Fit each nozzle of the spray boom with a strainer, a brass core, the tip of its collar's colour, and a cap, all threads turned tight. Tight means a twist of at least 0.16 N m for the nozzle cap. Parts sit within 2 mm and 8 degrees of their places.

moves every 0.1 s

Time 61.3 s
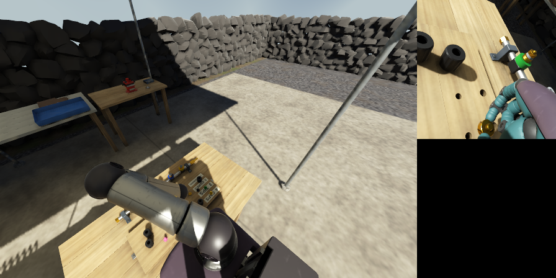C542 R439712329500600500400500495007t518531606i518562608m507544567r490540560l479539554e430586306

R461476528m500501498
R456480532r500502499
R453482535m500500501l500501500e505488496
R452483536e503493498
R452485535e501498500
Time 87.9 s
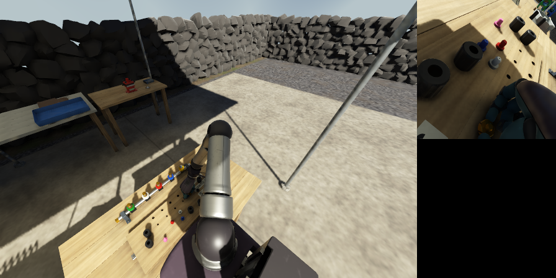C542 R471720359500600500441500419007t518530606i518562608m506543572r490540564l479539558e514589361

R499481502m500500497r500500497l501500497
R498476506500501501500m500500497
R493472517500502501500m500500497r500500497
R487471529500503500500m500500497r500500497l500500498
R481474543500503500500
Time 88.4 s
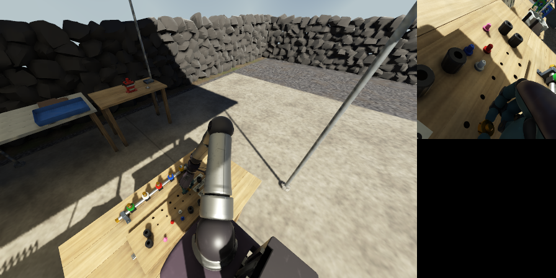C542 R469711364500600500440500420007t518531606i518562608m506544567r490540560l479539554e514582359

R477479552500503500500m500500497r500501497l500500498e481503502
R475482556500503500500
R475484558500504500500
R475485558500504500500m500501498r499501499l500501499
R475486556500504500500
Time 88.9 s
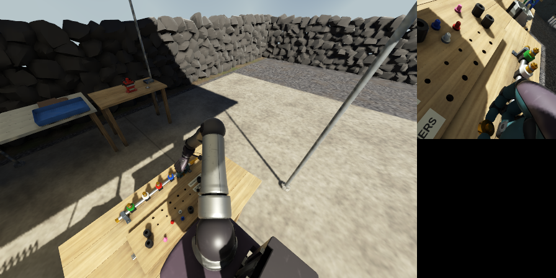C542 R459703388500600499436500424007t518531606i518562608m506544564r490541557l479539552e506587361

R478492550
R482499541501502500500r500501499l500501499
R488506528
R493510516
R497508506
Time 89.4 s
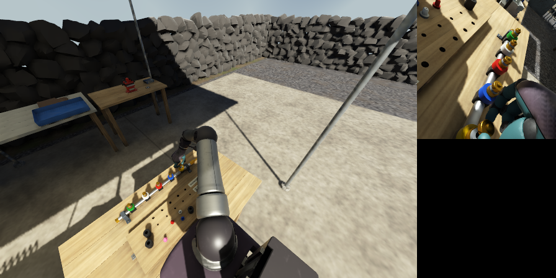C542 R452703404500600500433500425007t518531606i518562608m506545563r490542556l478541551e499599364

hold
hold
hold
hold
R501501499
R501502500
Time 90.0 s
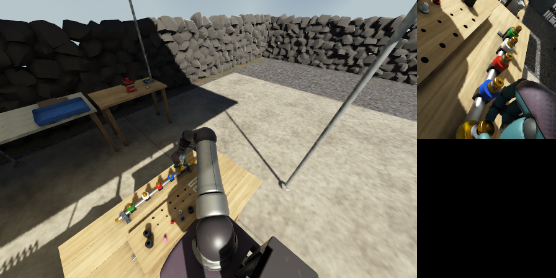C542 R451704405500600500433500425007t518531606i518562608m506545563r490542556l478541551e499600364

R501504500
R501505500
R500506499
R500506499
R500505498
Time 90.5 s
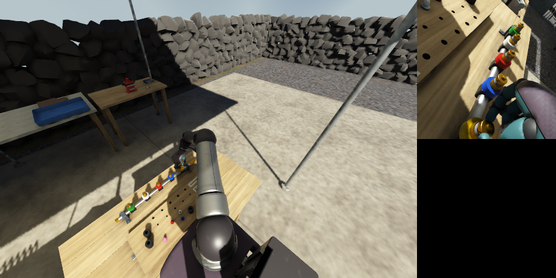C542 R452707405500600500433500425007t518531606i518562608m506545563r490542556l478541551e498603365

hold
hold
hold
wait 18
Ri502491496r500501500l500501500
hold
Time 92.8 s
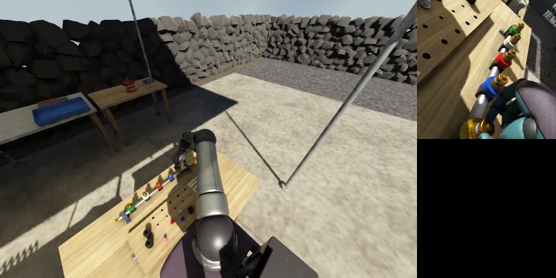C542 R451707405500600500433500425007t518531606i518562608m506545563r490542556l478541551e498603365

hold
hold
hold
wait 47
Rt501505498i501491495
hold
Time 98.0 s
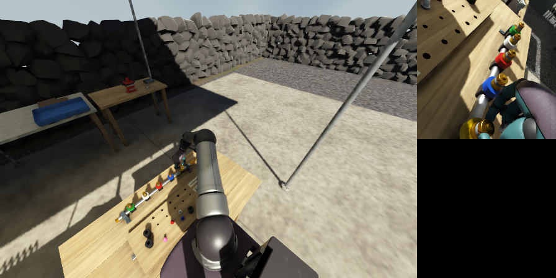C542 R451707405500600500433500425007t518531606i518562608m506545563r490543556l478542551e498603365

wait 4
R501500499t500502499i501496498
R501499499t500499500i500501500
Rt500497500i500502500
R500499499t500495501i500504500
R500496499t499491500i499510500m500499503r500499502l500499502
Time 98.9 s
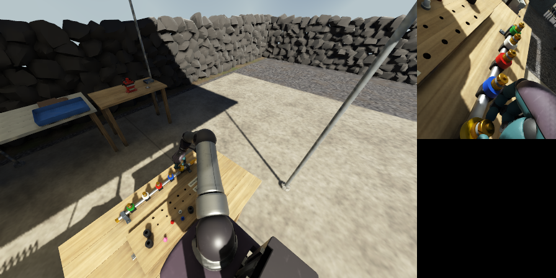C542 R452707405500600500433500425011t519528607i518564608m506545563r490543556l478542551e498603365

R500493499m500499507r500497504l501498503
R500487499t498496499i499506499m500498507r500498506l501498506
R500481499t499500500m500500506r500499504l500499503
R500473499i500499500m500500505r500500502
R500467499r500500502l500500502
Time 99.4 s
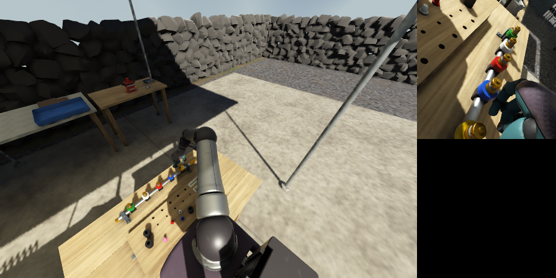C542 R452701405500600500433500425021t517522607i517572607m506543572r490540562l478540556e499599364

R501468498
R501474499r500500502
R500484498r500500502l500500502
R500492499r500500502
Rr500500502l501500501
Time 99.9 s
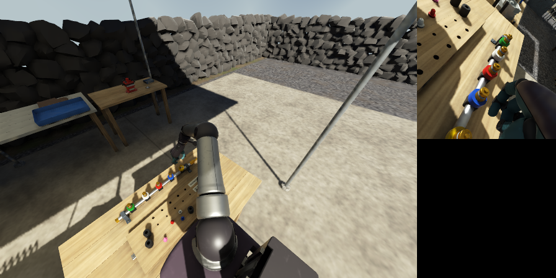C542 R452692405500600500433500425020t517522607i517571608m506543574r490540565l478540559e500592362

hold
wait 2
Rt500498504i499504506
Rt501490513i498514514
Rt500477517i498526516
Rt499470512i499528509
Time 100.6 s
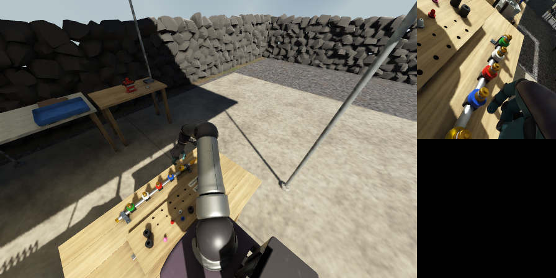C542 R452692405500600500433500425037t518512619i515586622m506543574r490540566l479540559e500592362

Rt499475504
Rt498487499i501508499
Rt499495499
hold
R501499498t499510501i500495501
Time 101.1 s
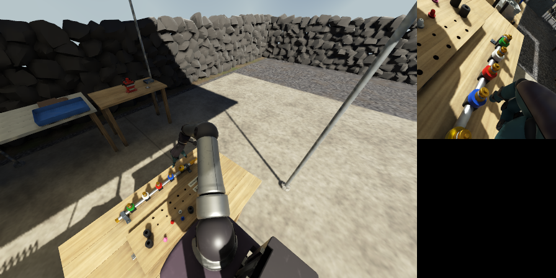C542 R452692405500600500433500425071t515488623i515605624m506543574r490540566l479540559e500592362

R504500496500502500500t500516501i500488501
R508501493500504500500i500488501
R513502488500506500500t500512500i500491500
R517503485500508500500t500513500i500491499
R520503483500509500500t500515500i500489500
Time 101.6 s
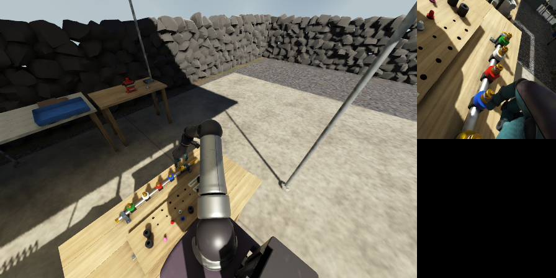C542 R456693401500600500428500431039t515510624i515587625m506543574r490540566l479540559e504588361

R522504481500510500500t500513500i500489500
R523504481500510500500t500510500i500488500
R524505480500510500500t500508500i500488500
R524504480500510500500t500498500i500498500e517484492
R524505480500510500500t500504499i500494499m500500499r500500499
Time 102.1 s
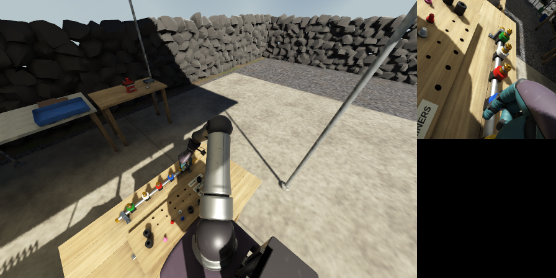C542 R466695394500600500419500442022t515521624i515574626m506543574r490540566l479540559e513581358

R524504480500510500500t500499500i500498500m500500501r499500500
R524505480500510500500t500505499i500493499m500501500r500500499
R524504480500510500500t500502500i500497500m500501501r500500501l500499501
R524505481500510500500t500503500i500497500r501500500l500499500
R523504481500509500500t500501501i500500501m500500501r500500501
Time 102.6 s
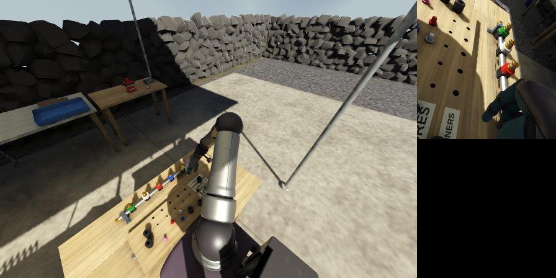C542 R476697386500600500411500455015t515525624i515568625m506544574r491540566l479539559e521576355

R523505480500509500500t500503500i500496500m500499500r500500499
R523505480500509500500t500499500i499500500r499500500
R524505480500510500500t500499500
R524505480500510500500i500502500m500501500
R524505480500510500500i500501500
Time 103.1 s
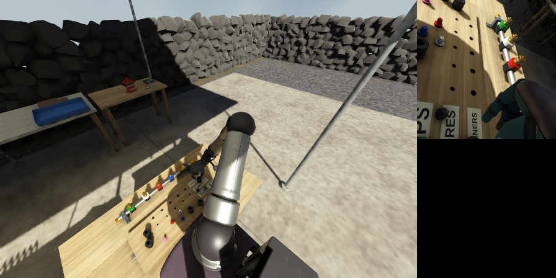C542 R486700378500600500405500468015t515525624i515568625m506543574r490540566l479539559e531573351

R523506480500510500500
R523508481500510500500
R521512482500510500500
R519515484500509500500
R514517487500508500500
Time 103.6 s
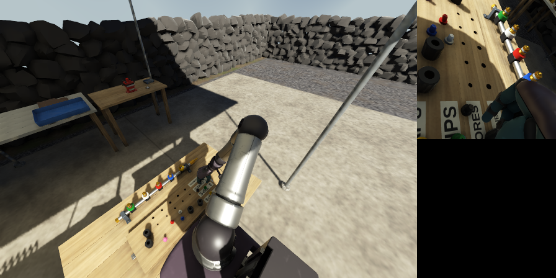C542 R495704371500600500402500482016t515525624i515568625m506544574r490540566l479539559e541573347

R510517491500506500500
R505514495500504500500
R502510497
hold
R500502499
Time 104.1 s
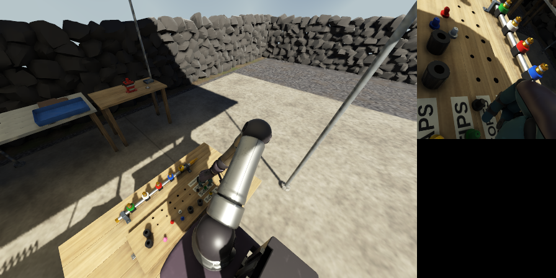C542 R497709369500600500401500486016t515525624i515568625m506544574r490540566l479539559e545578347

hold
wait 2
R500506499t500505500i500495500
R500511499
R500513499t500505500i500495500
R500510500t500504500i501494500
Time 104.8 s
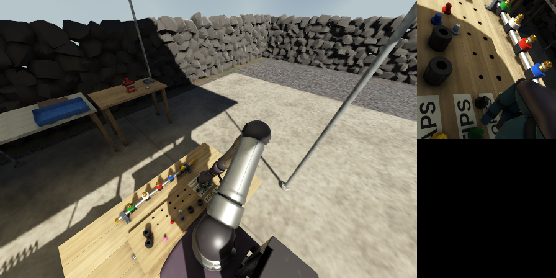C542 R497712369500600500401500486009t515529624i515564626m506544574r490540566l479539559e546581348

R500505499t500504500i501495500
Rt500504500i501494500
Rt499504500i500494500
Rt499504500i500494500
Rt500503499i500496499
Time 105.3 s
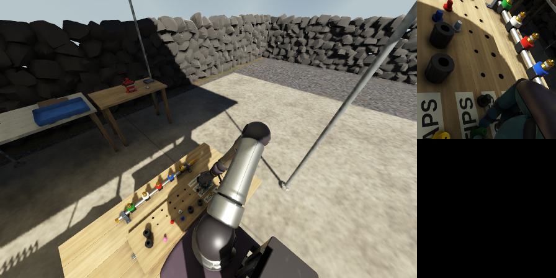C542 R497714369500600500401500486002t515533625i516557626m506544574r490540566l479539559e546582349

R500499499t501508497i501493496m500500498r500500498l500501499
R500495499t502512496i502489495m500500497r500500497l501500497e495494500
R499490499i502490496m500500497l501501497e494489498
R497482498500498500500i502489496m500500497r500500497
R493477496500497500500m500500497r500500497l501501498
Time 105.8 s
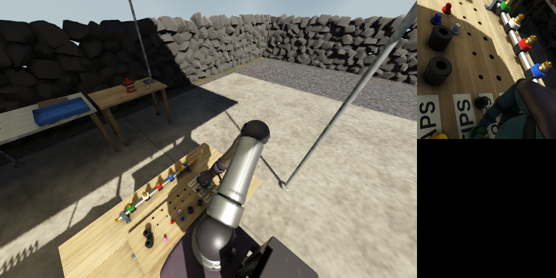C542 R496711369500600500401500486001t515534624i516557625m506544571r490540563l479540556e544579348

R481474493500494500500m500500497l500500498
R467475489500492500500m500500497r500500497l500500498
R453480485500491500500
R445485482500491500500m500500497r500501497l500501498
R441489481500491500500
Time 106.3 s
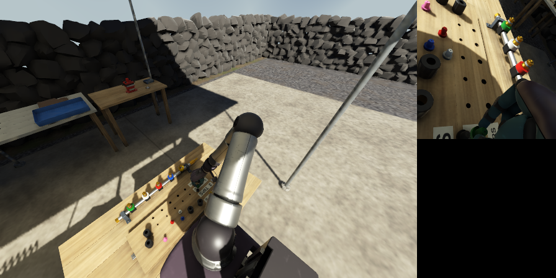C542 R482702365500600500403500475001t515534624i516557625m506544567r490540559l478540553e535571348

R439491480500490500500
R439492480500490500500m500500497r500501498l500501498
R439492479500490500500e455496507
R439492479500491500500e454496506
R439492480500491500500t502512497m500501499r500502499e453497504
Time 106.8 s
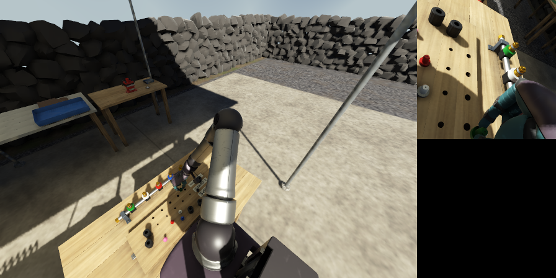C542 R456698357500600500408500462001t515534624i516557625m507544563r490541556l478542551e517569352

R439492480500491501500e453499502
R440492480501491501500e452498499
R440491480501491501500e452500497
R439491480500491500500e451501495
R439492480500490500500e450502493
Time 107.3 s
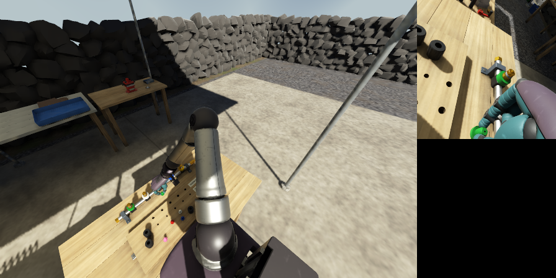C542 R430695349500600500414500450001t515534624i516557625m507545562r490543556l478542551e497569351

R439492480500490500500
R440492480500490501500
R440492480500491501500
R440492480500491501500
R441493481500491500500
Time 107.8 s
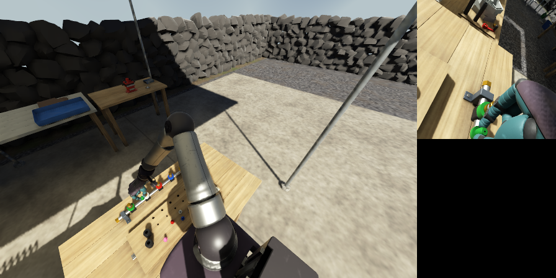C542 R404692341500600500422500438001t515534624i516557625m507545562r490543556l478542551e476571347

R448499483500492500500
R458504486500494500500
R473509490
R485511494
R494509498
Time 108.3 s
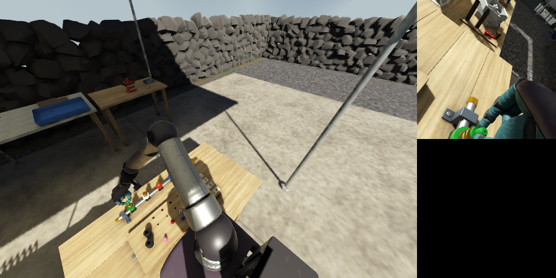C542 R388694335501600500427500432001t515534624i516557625m507545562r490543556l478542551e463577343

hold
R501501500
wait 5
R502499500
hold
hold
R501500501
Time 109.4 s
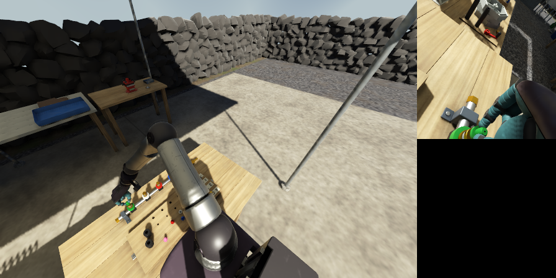C542 R387695336500600500427500432001t515534624i516557625m507545562r490543556l478542551e463578344

R501501501
R502503501t502512496i501490497
R502505500
R502506500
R501506500
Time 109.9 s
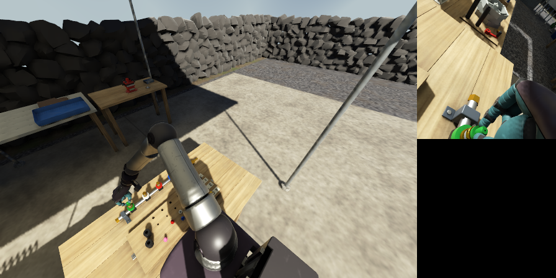C542 R387697336500600500427500432001t516536624i516558626m507545562r490543556l478542551e463580344

R501505500
hold
hold
hold
Rt500506498i501493498
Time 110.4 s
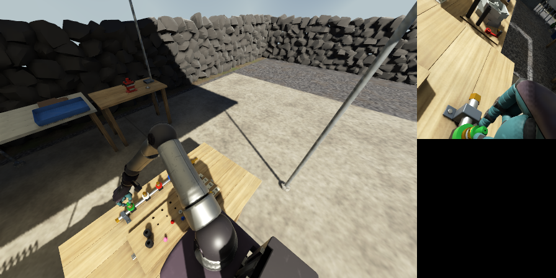C542 R387698336500600500427500432001t516536624i516558626m507545562r490543556l478542551e462581345

Rt500501500i500499500
Rt500498500i500502500
R501499500t500497500i499504500
R501497500t500492500i499509500m500500502r500499501l500499501
R502493499t500490500i499511499m500497504r500499502
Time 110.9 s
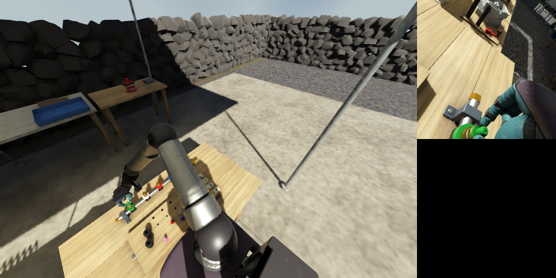C542 R387698336500600500427500432007t516532624i515562626m507545563r490543556l478541551e462581345

R506486499500498500500t500493500i500507499m500499504r500498506l501498505
R513481499500497500500t500497500m500499507r500499504l501499504
R527483498500495500500m500500506r500497505e517480499
R542490497500494500500i500499500m500500503r500498504l500500505e524481503
R555498496500493500500m500500502e531485508
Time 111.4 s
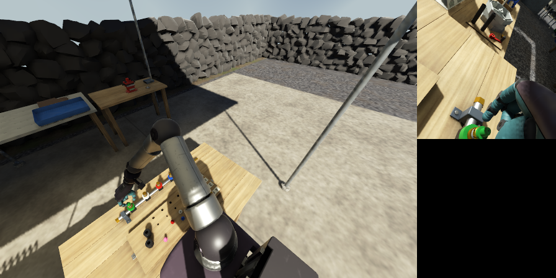C542 R395693335500600500430500428016t515525624i515569625m507543571r490539563l478540556e468574344

R562504496500493500500m500500502e535489511
R566508496500493500500r500501501e536492512
R566509496500493500500m499500502r500501501e536494511
R567510495500493500500m499500502r500501501e537496511
R566510495500493500500r500501501e536496509
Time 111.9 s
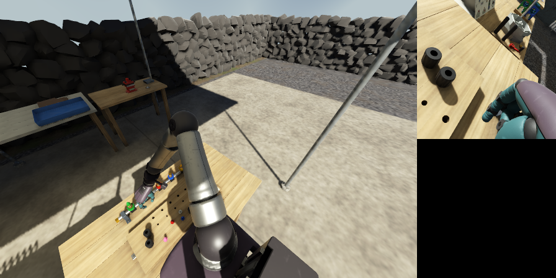C542 R422696334500600500438500421016t515525624i515568625m506543573r490540565l478540560e483570349

R566510495500493500500
R566510495500492500500
R566511495500492499500
R564513495500493499500
R553518495499494499500
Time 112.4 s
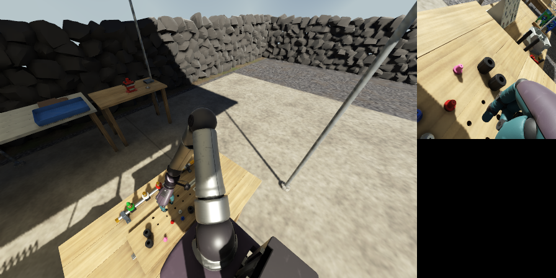C542 R449700332500600501447500415016t515525624i515568625m506543574r490541566l478540560e499570352

R540522496499495500500
R525522498
R513519499
R506512499
hold
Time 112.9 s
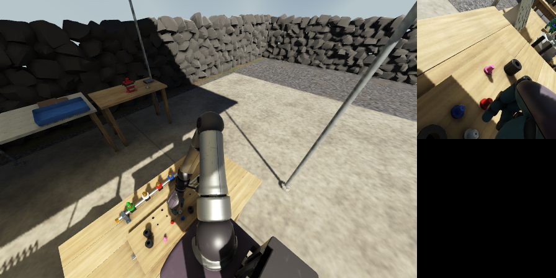C542 R460709331500600499451499413016t515525624i515568625m506543574r490541566l478540560e504576356

hold
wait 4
R499500499
hold
hold
hold
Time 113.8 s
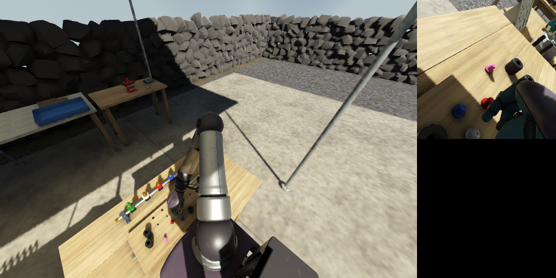C542 R460709331500600500451500413016t515525624i515568625m506543574r490541566l478540560e504577357

R501506499t500505500i500497500
R501511499
R501513500i500496500
R501510500t500504500i500496500
Rt500504500i500496500
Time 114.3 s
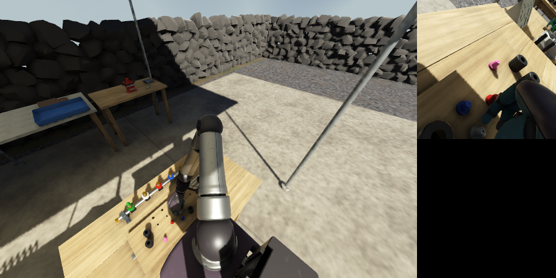C542 R460713331500600499451499413008t516531624i516564625m506543574r490541566l478540560e504580358

Rt499504500i500496500
Rt499504500i500496500
Rt499504500i500496500
Rt500504500i500496500
R500499499t500501500i500499500
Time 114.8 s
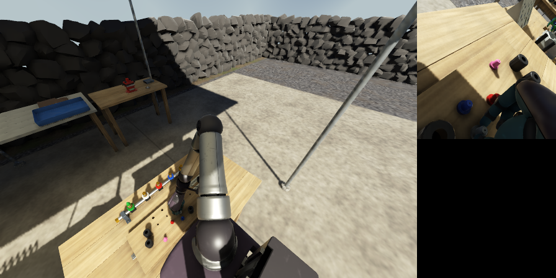C542 R460714331500600500451500413001t515535625i516560626m506543574r490541566l478540560e504581359

R500495499t501504499i501496499m500500499l501500499
R500490499t501508497i501492497m500500497r500500497l501500498
R498482500t501510497i501490497l501500497e496482491
R494476502t501511497i501489497m500500497e494477488
R482472506m500500497r500500497l500500498e488476486
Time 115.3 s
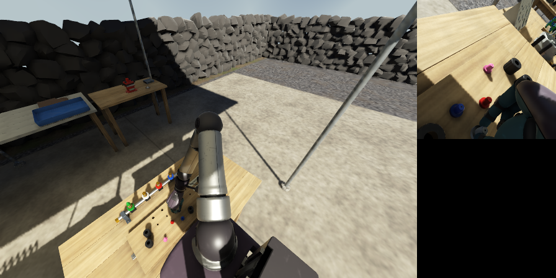C542 R459708332500600500451500413000t515536624i516559625m506543571r491540563l479540557e503576356

R469472511m500500497l500500498e483480487
R456475516m500500497r500500497l500500498
R447479519
R443483521t501511496i502490496m500500497r499500497l500501498
R441484521
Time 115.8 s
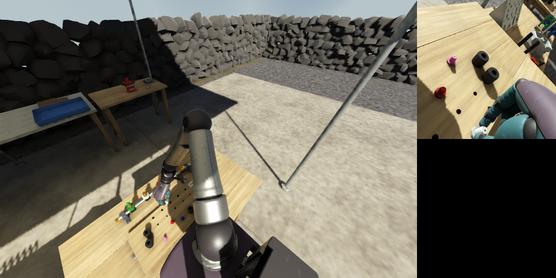C542 R439698339500600500451500413000t515536624i516558625m506544567r490540559l479540554e493571352

R441485521m500500497r500501497l500501498
R440485521
R440486522t501510497m500500497l500501498
R442487522m500501498r499501499
R449493519e466517496
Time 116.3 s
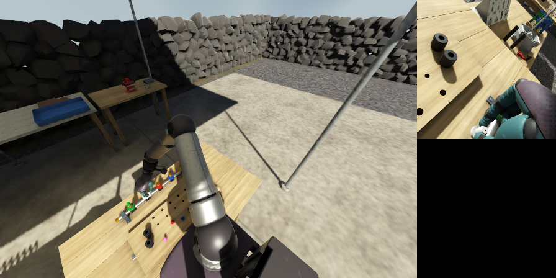C542 R413692349500600499451500413000t515536624i516559625m506544563r490542556l478542551e479575350

R458499516e470519497
R471506510t501511496r500502499e478518499
R484510506m500500499e486516501
R494508502e494510502
hold
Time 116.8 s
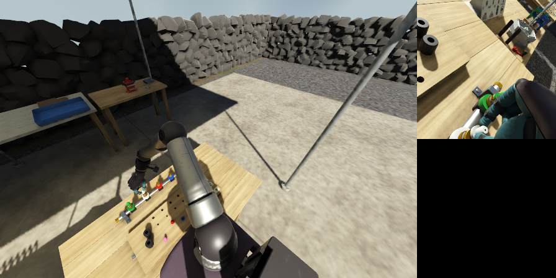C542 R404695352500600499451500413000t515536624i516559625m506545562r490543556l478542551e470582350

hold
hold
R501500500
R501501501
R502502502
R502504501
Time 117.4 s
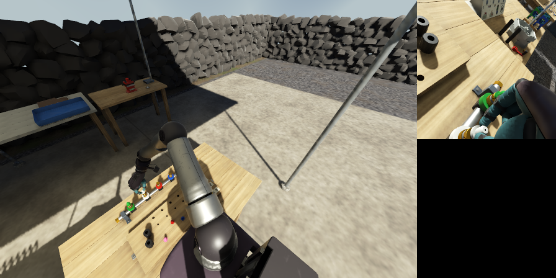C542 R404696353500600500451500413000t515536624i516559625m506545562r490543556l478542551e470583350

R502505501
R502506500
R502507500
R501505499
R501503499
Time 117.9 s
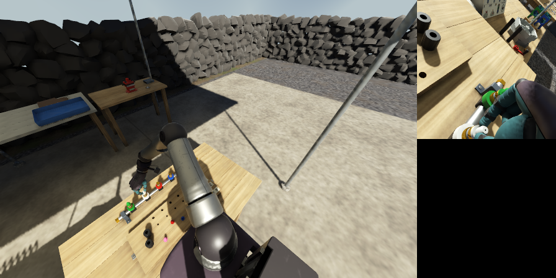C542 R404698353500600500451500413000t515536624i516558625m506545562r490543556l478542551e470585351

hold
hold
Rt502511497
hold
hold
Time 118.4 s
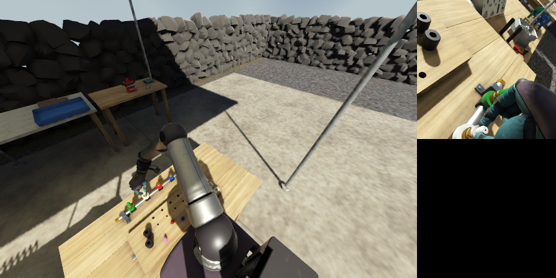C542 R404698353500600500451500413000t515536624i516558625m506545562r490543556l478542551e470585351

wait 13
R501500500t502510497i501491497
Rt501505499i500496499
Rt500499500i500501500
R501499500t500497500i500502500
R501497499t500495500i500504500
R502494499t500490500i499509500m500500502r500499502l500499501
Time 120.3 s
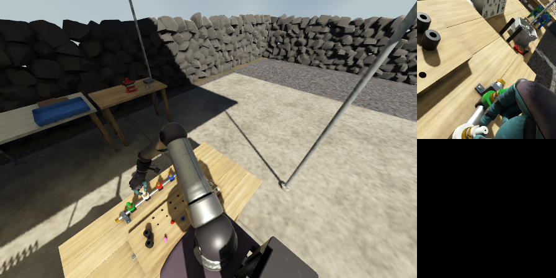C542 R404698353500600500451500413005t515532624i516562625m506545562r490543556l478542551e470584351

R506489495500499500500m500499507r500498506l500500503
R513486491500497500500t500494500i499505500m500499505r500498504l500499503
R523489482500494500500t500498500m500499508r500497504l501498506
R533495475500492500500r500498504
R542502468500491500500m500500505l500500503
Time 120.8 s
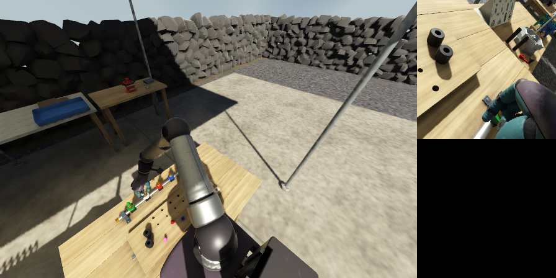C542 R412694347500600500457500410015t515525624i515569625m506543572r490539563l478539557e474578350

R547506465500491500500l500500502
R550508463500491500500m500501502r500500502
R550509462500491500500
R550509462500490500500l501500501e515489498
R550510462500490500500r500501501
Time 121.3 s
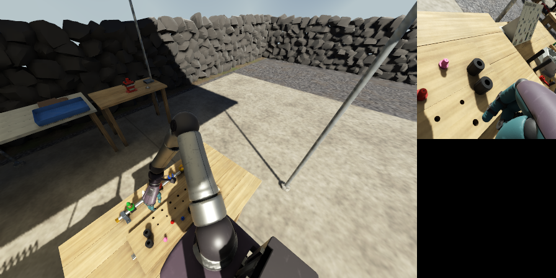C542 R432698332500600500470500405016t515525624i515569625m506544574r490539565l479539559e482572350

R550511463500490500500
R548514464500491499500
R540518470500492499500
R530522477500494500500
R519521485
